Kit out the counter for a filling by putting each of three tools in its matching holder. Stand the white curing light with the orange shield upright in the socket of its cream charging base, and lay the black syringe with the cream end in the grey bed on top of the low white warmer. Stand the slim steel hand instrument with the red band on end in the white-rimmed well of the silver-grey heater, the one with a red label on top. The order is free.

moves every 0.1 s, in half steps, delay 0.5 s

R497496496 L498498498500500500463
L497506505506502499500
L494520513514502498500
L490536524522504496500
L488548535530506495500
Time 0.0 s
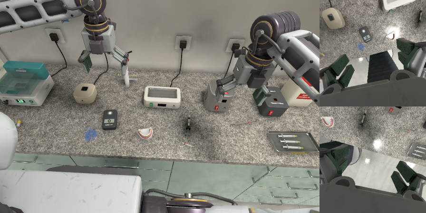C550 R564604349500600500600500497112e599568257 L456599374500600500600500497112e363559337

L488556539534508494500
L488558539535506494500
L489558541535506494500
R499498496 L489558541538508496500
L489556542538508496500
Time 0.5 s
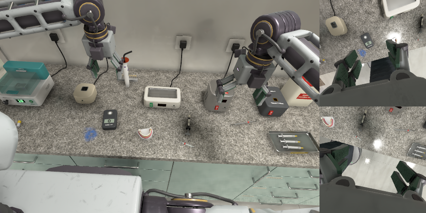C550 R563604349500600500600500497112e599568257 L455605379502599512600499494075e360560337

L491556542535506494500e479520497
L489558544535506494500
L492558548537508494500
L495560556537508494500
L498562561535508494500
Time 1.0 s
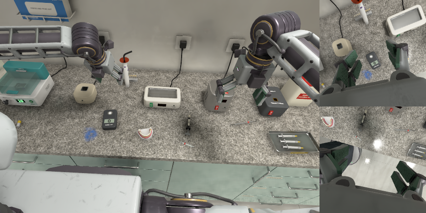C550 R564604349500600500600500497112e599568257 L452622391508590544599498487075e352566336

L502558569532506495500
L507552574530506495500
L507540564524504496500
L506528546516504497500
L502514526510502498500
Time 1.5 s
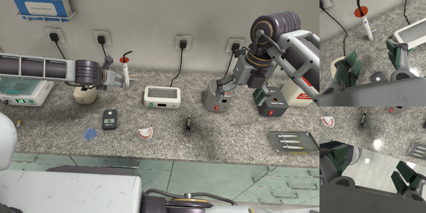C550 R563604349500600500600500497112e599568257 L451639405515570570598498480075e348574337

hold
hold
L498496498
hold
hold
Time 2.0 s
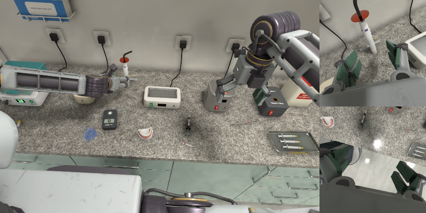C550 R564605349500600500600500497112e599568257 L453651422520554581597500476075e351586340

hold
L497494496
hold
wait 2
L502508522500500500495
L506520546502500500480
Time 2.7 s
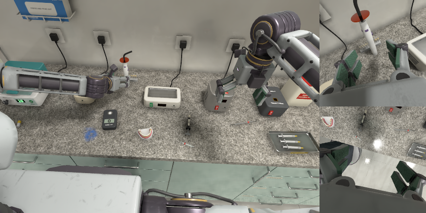C550 R564604349500600500600500497112e599568257 L453651423520553582597500476075e352587341

L509532561
L510536567
L510532559
L510528547
L508522537
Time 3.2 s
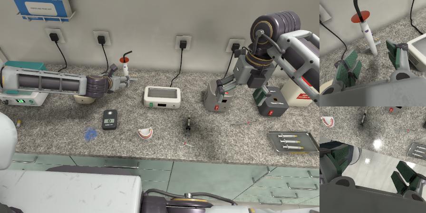C550 R563604349500600500600500497112e599568257 L453651424520553582597500476075e353588341

L505518530
L501508516
hold
hold
L498496498500500500460
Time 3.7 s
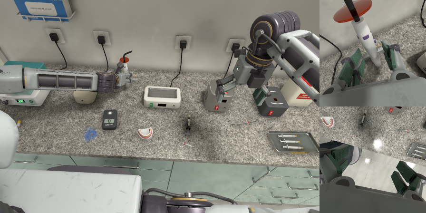C550 R564605349500600500600500497112e599568257 L456661441520553582597500476055e363594345

L498498498500500500460
L498498498500500500460
L497498496500500500465
L498496498
hold
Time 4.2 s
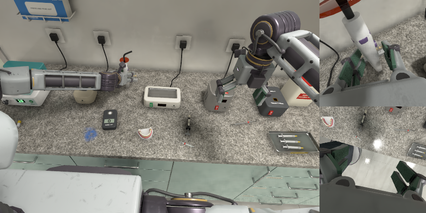C550 R563604349500600500600500497112e599568257 L457663445521553583597500476055e367597346

hold
hold
L493474493
Re499496504 L486448490e485466496
L475426484
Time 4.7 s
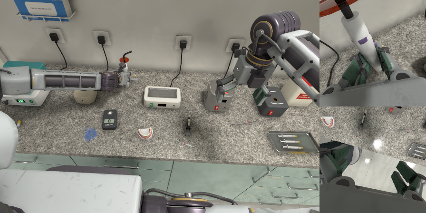C550 R564604349500600500600500497112e599568257 L457664446520553582597500476025e367597346

L465418476
L445432465
L427456454
L416478446
L411490444
L411498444
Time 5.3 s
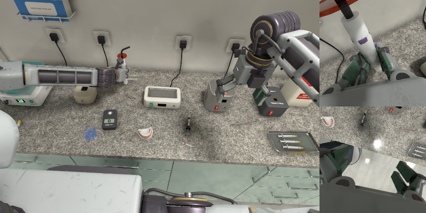C550 R564604349500600500600500497112e599568257 L455655444521553583597500476025e362590344

L413500444
L418498447e430500445
L424498450e438498446
L441498462e454500455
L459500473e470502469
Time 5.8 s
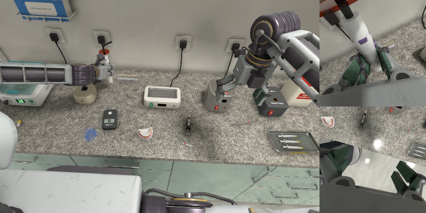C550 R563604349500600500600500497112e599568257 L436644432521552583597500476025e341584335

L479500485
hold
hold
hold
L483500507500500498500
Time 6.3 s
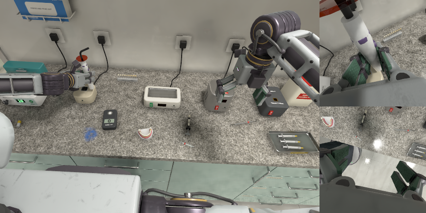C550 R563604349500600500600500497112e599568257 L416645419521552583597500476025e322584320

L469506518
L461510523
L465510520
L476512512
L485516507
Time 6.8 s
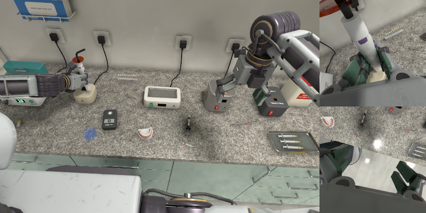C550 R564604349500600500600500497112e599568257 L413645417520553583597501476025e320584317

L494518501
L498518498
L497526496
L499532494
L499536494
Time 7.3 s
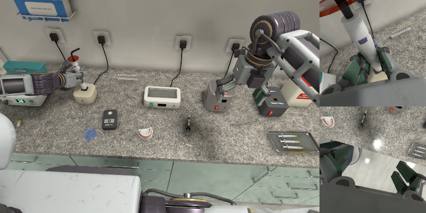C550 R563604349500600500600500497112e599568257 L405648422521553582597500476025e318586315

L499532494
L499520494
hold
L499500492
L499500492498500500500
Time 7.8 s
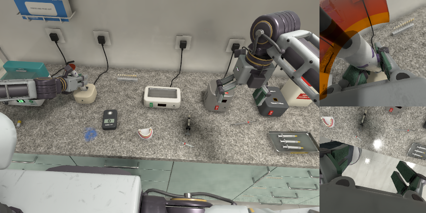C550 R563604349500600500600500497112e599568257 L404655423521552583597500476023e319589316

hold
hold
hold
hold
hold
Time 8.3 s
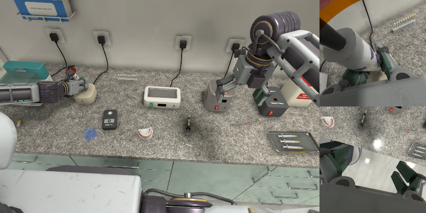C550 R563604349500600500600500497112e599568257 L405660423521552583597500476023e319592317

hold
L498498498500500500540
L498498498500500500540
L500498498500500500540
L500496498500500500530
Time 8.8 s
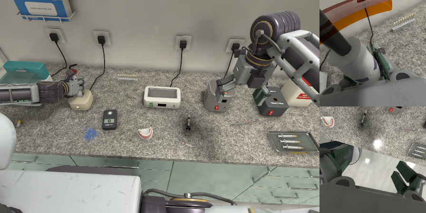C550 R563604349500600500600500497112e599568257 L405660423521553582597500476012e319592317

hold
hold
L496492490
L491480471e487488484
L485464448e472482464
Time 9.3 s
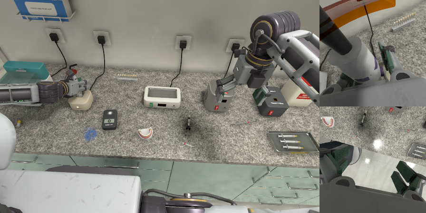C550 R563604349500600500600500497112e599568257 L405660423521553582597500476050e319592317

L481450428e460484446
L477444417e456486434
L477444417
L481446426
L486464444
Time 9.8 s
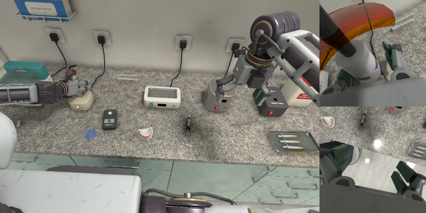C550 R563605349500600500600500497112e599568257 L404659420521553582597500476060e318590315

L490474465
L497486484
L499496494
hold
hold
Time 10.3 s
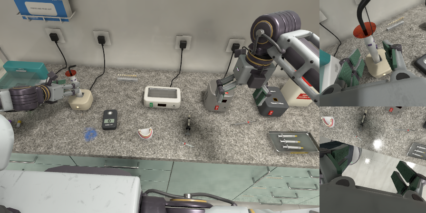C550 R563604349500600500600500497112e599568257 L399645400521553582597500476060e307588297

R501516504508500499460 L496488487
R500536512516500499460 L494482475
R500542514518500499460e511550494 L493480473
R498538513516500499468e502514487 L494482477
R500534512514500500500e496484478 L493484481
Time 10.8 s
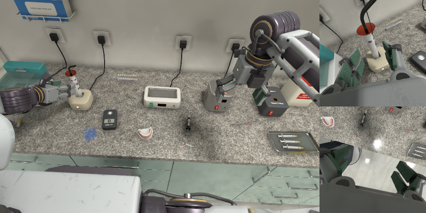C550 R563604349500600500600500497112e599568257 L398642395521553582597500476060e305588293

R498534513514500500500 L495486481
R498534513516500499500 L493488481
R497544517518500499500e497494484 L494486479
R493568528520502499500e503512495 L494484477
R486582537520502501500 L495486481
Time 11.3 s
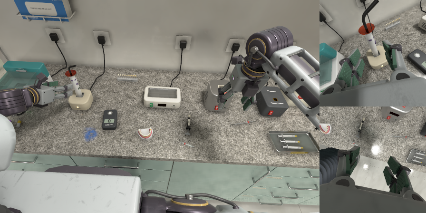C550 R564613353501599512600500497070e601577255 L397639390521553582597500476060e302589287

R476576537510502500500 L498492490
R471564531500504502500
R470554527496506503500 L500498500
R473540521494506501500
R474530517490504500500e494606560
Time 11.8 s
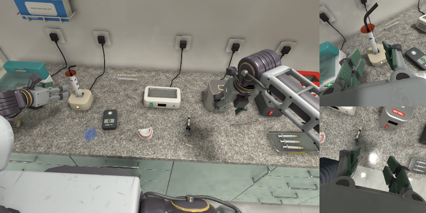C550 R563627358501596526600500496070e600573250 L395636385521553582597500476060e301591281

R474526515490504500500e488592557
R472526515490504500500e482572560
R471530517486504500500e480560560
R461536523482506503500e471556576
R454542528478508502500e464550585
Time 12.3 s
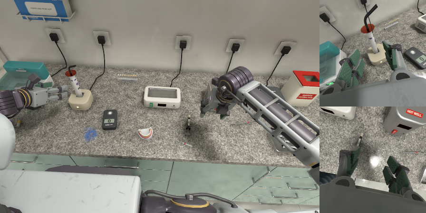C550 R556644367501596527600501493070e602594262 L395635384521553582597500476060e300591280

R454542526476506502500e463538581
R461532523482504501500e467520569
R474520513488504500500e477516543 L499496496
hold
hold
